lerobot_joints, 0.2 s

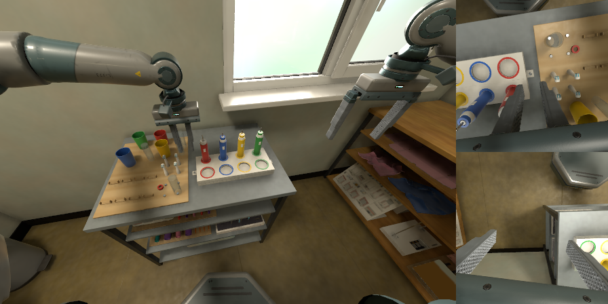R joints 110 65 -85 112 -73 108 -129, 498 -388 1039, 0 0 -100, 0 100 0, 128. L joints 115 34 -108 111 -73 80 -97, 548 144 945, 0 0 -100, -18 98 0, 30. Torso joints 594. Base. Camera 137 -3 1323, 71 -1 -70, -2 -100 0
{"right_j1.pos": 110.3, "right_j2.pos": 64.7, "right_j3.pos": -84.9, "right_j4.pos": 112.2, "right_j5.pos": -72.5, "right_j6.pos": 108.0, "right_j7.pos": -129.2, "right_grip.pos": 100, "left_j1.pos": 114.5, "left_j2.pos": 34.0, "left_j3.pos": -107.6, "left_j4.pos": 111.4, "left_j5.pos": -72.7, "left_j6.pos": 79.8, "left_j7.pos": -97.1, "left_grip.pos": 23, "t1.pos": 594.4, "forward.pos": 0.0, "left.pos": 0.0, "turn_left.pos": 0.0}

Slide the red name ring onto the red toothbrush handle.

{"right_j1.pos": 110.2, "right_j2.pos": 64.6, "right_j3.pos": -84.9, "right_j4.pos": 112.3, "right_j5.pos": -72.6, "right_j6.pos": 108.0, "right_j7.pos": -129.2, "right_grip.pos": 100, "left_j1.pos": 113.4, "left_j2.pos": 41.8, "left_j3.pos": -110.5, "left_j4.pos": 119.2, "left_j5.pos": -77.1, "left_j6.pos": 78.1, "left_j7.pos": -96.9, "left_grip.pos": 24, "t1.pos": 594.9, "forward.pos": -0.1, "left.pos": 0.0, "turn_left.pos": 0.0}
